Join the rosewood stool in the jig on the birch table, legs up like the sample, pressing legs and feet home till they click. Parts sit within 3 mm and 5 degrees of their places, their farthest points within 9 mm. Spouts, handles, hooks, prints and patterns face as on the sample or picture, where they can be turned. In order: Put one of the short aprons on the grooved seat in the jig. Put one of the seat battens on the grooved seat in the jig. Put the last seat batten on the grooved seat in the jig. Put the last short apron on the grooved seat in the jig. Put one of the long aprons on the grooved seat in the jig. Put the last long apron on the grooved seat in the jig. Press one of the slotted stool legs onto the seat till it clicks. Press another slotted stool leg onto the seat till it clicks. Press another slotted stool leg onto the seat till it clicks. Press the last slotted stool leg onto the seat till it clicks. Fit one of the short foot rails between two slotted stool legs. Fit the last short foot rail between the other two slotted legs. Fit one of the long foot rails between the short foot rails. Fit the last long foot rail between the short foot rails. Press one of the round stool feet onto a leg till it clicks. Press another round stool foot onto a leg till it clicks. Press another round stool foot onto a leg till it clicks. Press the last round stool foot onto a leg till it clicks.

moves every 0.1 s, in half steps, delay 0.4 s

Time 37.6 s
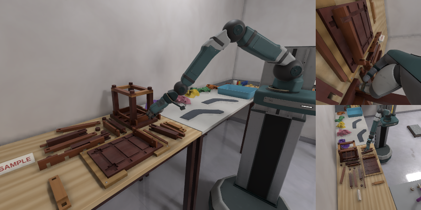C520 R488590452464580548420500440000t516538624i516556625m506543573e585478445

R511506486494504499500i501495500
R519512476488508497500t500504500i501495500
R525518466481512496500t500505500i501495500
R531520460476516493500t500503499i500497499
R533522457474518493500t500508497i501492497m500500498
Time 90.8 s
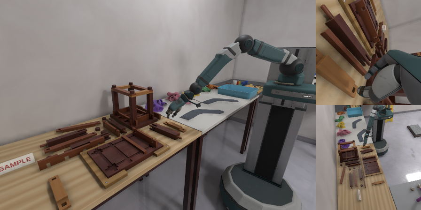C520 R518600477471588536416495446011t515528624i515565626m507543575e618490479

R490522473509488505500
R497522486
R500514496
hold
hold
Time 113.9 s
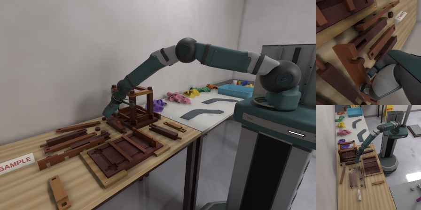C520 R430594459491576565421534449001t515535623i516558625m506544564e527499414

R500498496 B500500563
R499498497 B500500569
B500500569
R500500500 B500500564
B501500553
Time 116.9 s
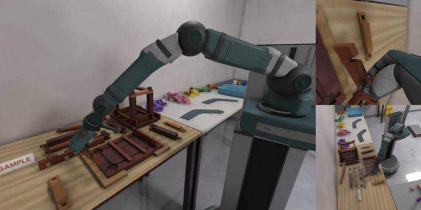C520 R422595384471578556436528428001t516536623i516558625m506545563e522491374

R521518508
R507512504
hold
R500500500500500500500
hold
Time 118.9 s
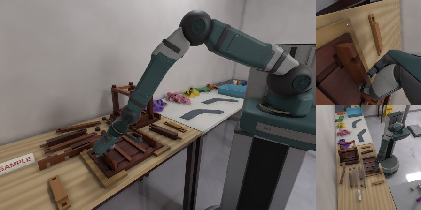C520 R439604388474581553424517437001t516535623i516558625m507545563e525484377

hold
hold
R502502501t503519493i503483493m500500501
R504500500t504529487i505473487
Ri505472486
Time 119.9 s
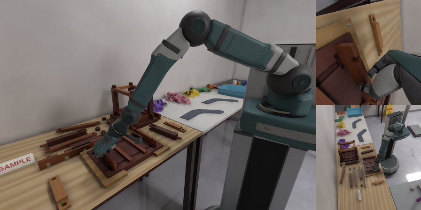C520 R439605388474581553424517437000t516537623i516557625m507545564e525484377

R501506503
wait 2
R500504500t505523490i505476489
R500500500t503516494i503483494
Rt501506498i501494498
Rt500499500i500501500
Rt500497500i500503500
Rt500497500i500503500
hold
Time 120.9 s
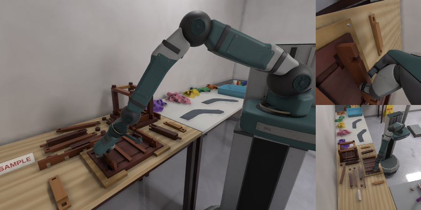C520 R439605388474581553424517437000t515536623i516558625m507545563e525484377

Rt500498500
Rt500498500m500500502
R500498500t500497501i499502500m500499507
R500492500m500499505
R500482500m500499507
R500470500497502501500m500500505
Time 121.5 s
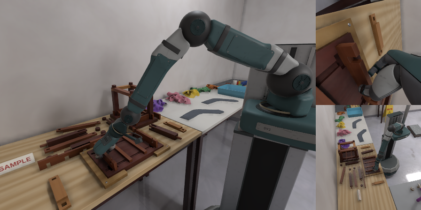C520 R439605388474581553424517437006t515532623i516562625m507545563e525485377

R500460500496504502500m500500505
R497462498491510504500
R494468494484518504500
R493480489482518503500m499500501
R494486487486514503500
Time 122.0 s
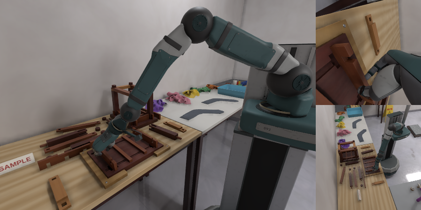C520 R439600388475581552423516438009t515529624i515564625m507544572e526482377

R494492487489510503500
R496496491493506503500
hold
hold
hold
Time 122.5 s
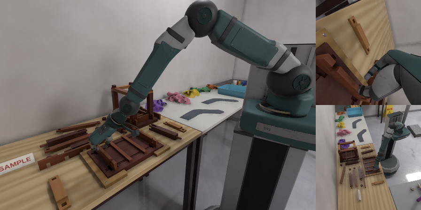C520 R438594386478586545416507447009t515529624i515564625m506544574e529478377

B503500496
B513500485
R498500499 B528499468
R497502498500502500500 B542498452
B553497440
R499502502 B559497433
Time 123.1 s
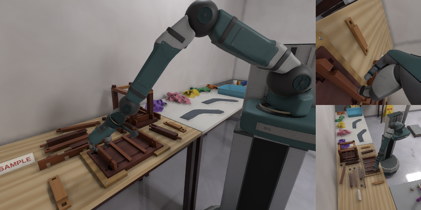C520 R437594385478587544415505448009t515529624i515564625m506544574e528478376

B562496429
R499502502 B560496430
B556497435
B546498447
R501498498 B534498460
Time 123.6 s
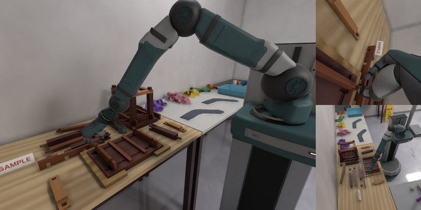C520 R426594399486587547407504465009t515529624i515564625m506544574e514478374

B520499476
hold
R501498498500500500500
hold
hold
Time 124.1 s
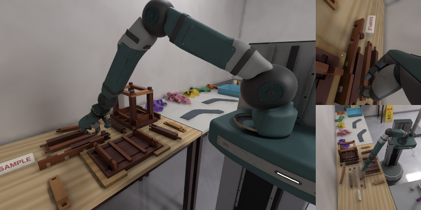C520 R416594417497587549401505485009t515529624i515564625m506544574e498478374

hold
R498500499499502502500 B500500500
R498500496495506504500
R492500493491510506500
R488502488487514511500i501500500
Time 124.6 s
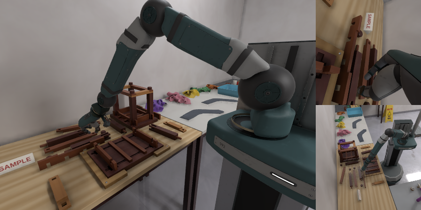C520 R416594418497587549401504486009t515529624i515564625m506544574e496478374

R487502487483520513500
R485502486479522515500
R485500486478524517500i499500500
R487502487478524517500
R488502488478524517500
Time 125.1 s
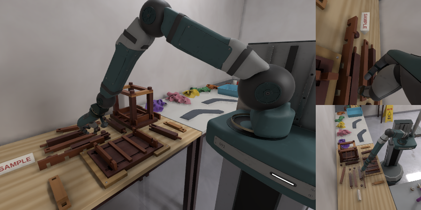C520 R414594416496590544400499493009t515529624i515564625m506544574e496478374

R488502488478524517500
R487502487478524517500
R488502488478522517500
R488504488478522517500
R488504488476522516500
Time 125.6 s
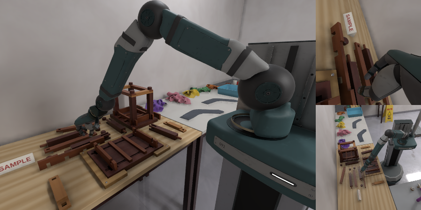C520 R411595412490596527402486516009t515529624i515564625m506544574e495479373

R488504488476522516500
R490504489475522518500
R491506488475522518500
R489508487475522518500
R488510488476520516500
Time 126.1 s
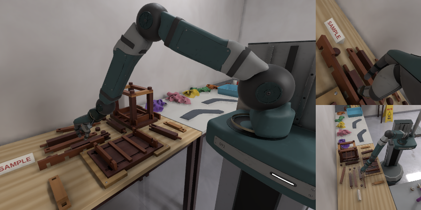C520 R407596409480597511411477539009t515529624i515564625m506544574e493481373

R487510487476520516500
R488512486479516515500
R489516487483514513500
R494522491489508507500
R496522495
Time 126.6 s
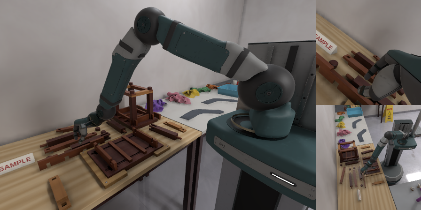C520 R404597405466594495424476561009t515529624i515564625m506544574e492484373

hold
R498504499
hold
hold
R502506501
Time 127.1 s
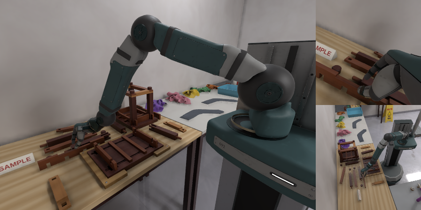C520 R401602402457589487433478571009t515529624i515564625m506544574e489489373

R502514501
R500526500
R500534500
R500530500
R502520501
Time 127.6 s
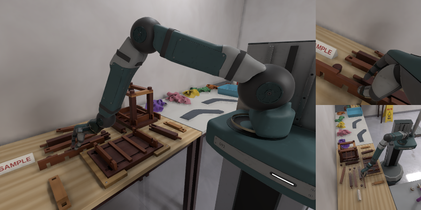C520 R401603402457589487433478571009t515529624i515564625m506544574e489489373

R500508500
hold
hold
Rt500505500i500496500
hold
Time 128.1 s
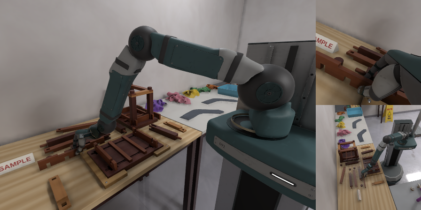C520 R401609402457589487433478571009t515529624i515564625m506544574e487495373

Rt500505500i500495500
Rt500501500i500499500
Rt501505499i501495499m500500499
Rt501509497i502491497m500500497
Rt501513496i502487496
Rm501500497
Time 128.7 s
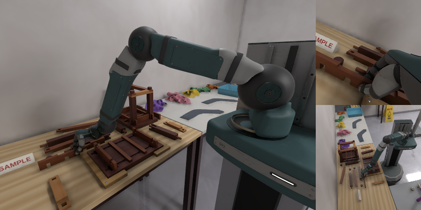C520 R401610402457589487433478571003t515534625i516560625m506544574e487495373

R500500500t501512496m501500497
Ri502489496m500500497
Rm500500497
Rm500500497
R500492500
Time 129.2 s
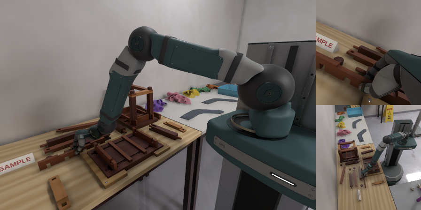C520 R401610402457589487433478571000t515536624i516558625m506544571e487495373

R500482500m500500497
R503466499
R504452500498502499500m500500497
R511436502492504493500
R513426501487506490500
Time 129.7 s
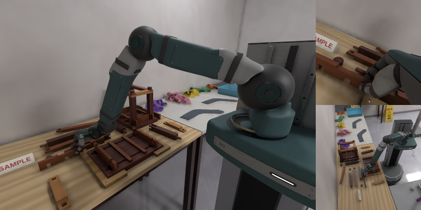C520 R401609402457589487433478571000t515536624i516558625m507544566e487495373

R516430500487506490500
R516444500491506492500
R513462501494504494500
R509476501496502495500
hold
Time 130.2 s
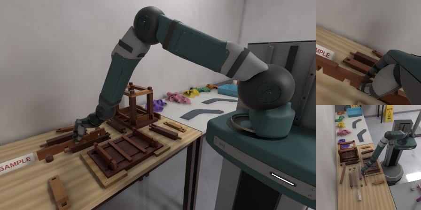C520 R403594402460590483434485574000t515536624i516558625m507544563e492483372

hold
R500498500
hold
B499500500
B492500502
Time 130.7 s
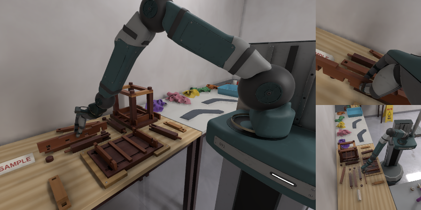C520 R406587402463591480436491576000t515536624i516558625m507544563e496475371

R500500500 B478500506
Rt503512496m500501499 B462500509
B449499512
B442499514
B440499514
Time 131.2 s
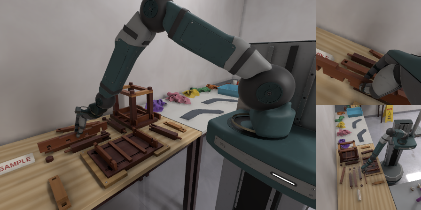C520 R407588402464591480435491576000t515536624i516558625m507544563e497475371

B443500512
B450500511
B462500510
B478500507
hold
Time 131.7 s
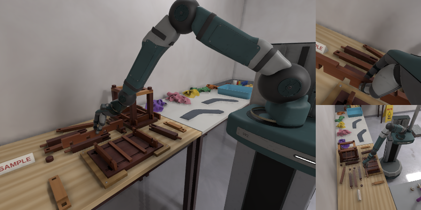C520 R428587410464591478432491573000t516536624i516558625m507545562e517475382

hold
hold
hold
hold
hold
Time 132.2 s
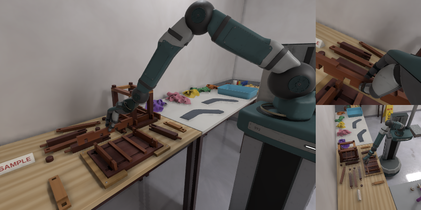C520 R438587414465591478430491571000t516536624i516558625m507545562e530475389

hold
R510500506500502500500
R524504514501502498500
R540512526502504497500
R549518532500506496500
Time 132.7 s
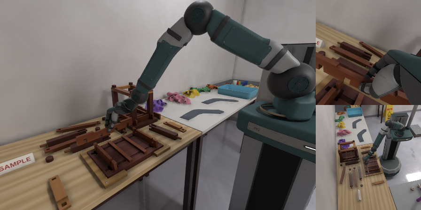C520 R437587414465591478430491571000t516536624i516558625m507545562e530475389

R538522525
R521522515501504498500
R509518505
hold
R500498500500500500500
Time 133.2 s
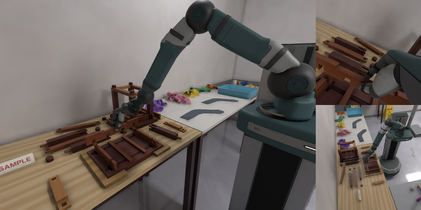C520 R446590420466592479433492574000t516536624i516558625m507545562e532474392

hold
R500498500
hold
R502500501
R503502502
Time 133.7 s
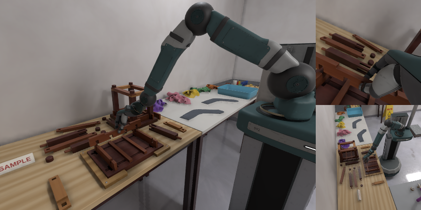C520 R447593421466592480433492574000t516536624i516558625m507545562e532475393

R505506503
R502510504
R501512503
R502510501
R502508501
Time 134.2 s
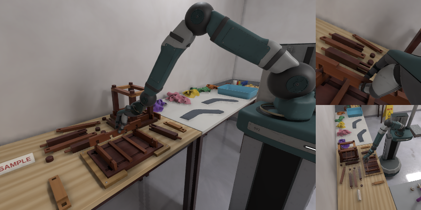C520 R448593421467592480433492574000t516536624i516558625m507545562e532475393

R502508501
R500508500
R500506500500500500500
hold
hold
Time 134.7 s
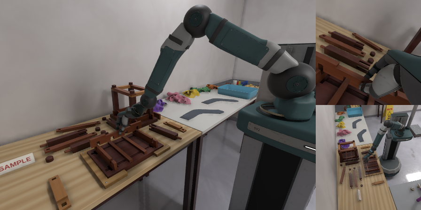C520 R448596421466592480434492574000t516536624i516558625m507545562e531477394

R500506500
R500510500
R500516500
R500520500
R498518499
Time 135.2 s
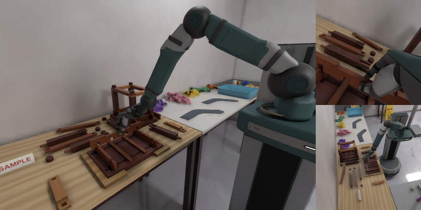C520 R448596421466592480434492574000t516536624i516558625m507545562e530477394

R498512499
R497506498
R497506498
R495506497
R495506497
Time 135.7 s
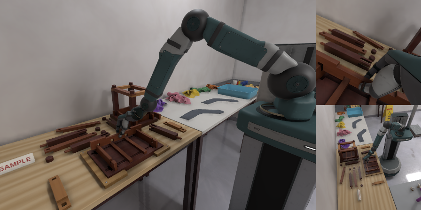C520 R448600421466592480434492574000t516536624i516558625m507545562e529480394

R498506499500500500500
hold
R500504500
R500504500
hold
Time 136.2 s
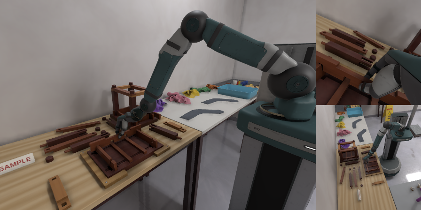C520 R447601421466592480433492574000t516536624i516558625m507545562e529481394

hold
hold
R500506500t502515495i502486495m500500501
R500512500t503522491i503478490
R500514500t503524490i504477489
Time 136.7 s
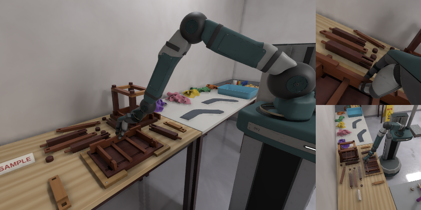C520 R447602421466592480433492574000t516536624i516558625m507545562e528481395

R501512498t503524490i503476489
R498510499
R500508500
R502510501
R500508500
R501510498
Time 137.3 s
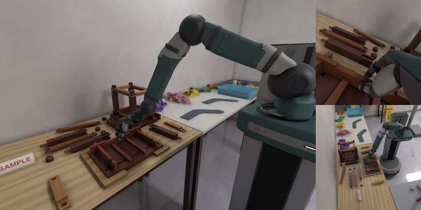C520 R447604421466592480433492574000t516536624i517557625m507545563e527483395

hold
R500510500
hold
hold
R501506498t505529487i506472486
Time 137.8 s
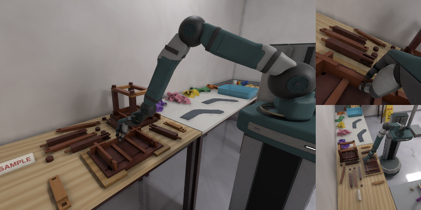C520 R447605421466592480433491574000t516537624i516557625m507545563e527484395

R501502498t505531486i506471485
Rt505531485
R501504498i506470484m500500499
R500506500
R502508501
R500508500
R500510500
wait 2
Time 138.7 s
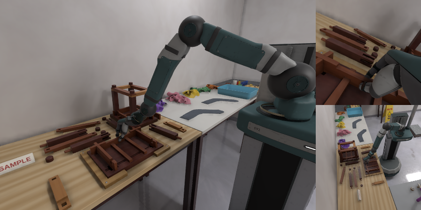C520 R447605421466592480433492574000t516537624i516557625m507545562e527484395

R500506500
R501502503
R501504503
R499504502
R501506498
R500508496
R499510497
R499512497
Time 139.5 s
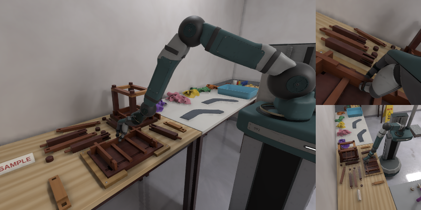C520 R447605421466592480433492574000t516537624i516557625m507545562e527484395

hold
R501512498
hold
hold
R500506500t504525489i505475488
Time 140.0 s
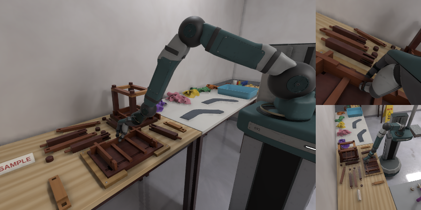C520 R447606421466592480434491574000t516537624i516557625m507545562e527485395

R500502500t502517494i503482493
R500502500t501506498i501494498
Rt500499500i500501500
Rt500497500i499503500
Rt500495500i500504500
Rt500493500i500505500m500499505
Rt500495500m500499504
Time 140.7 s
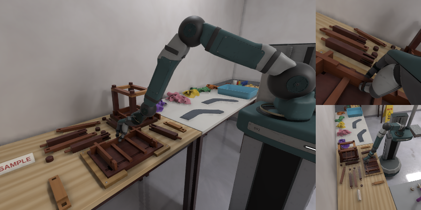C520 R447605421466592480433492574000t516536624i516558625m507545562e527484395

Ri499502500m500499508
R500498500m500500504
R500490500
R500480500t500501500i500499500m499500505
R502468504t500505499i501495499m499500504
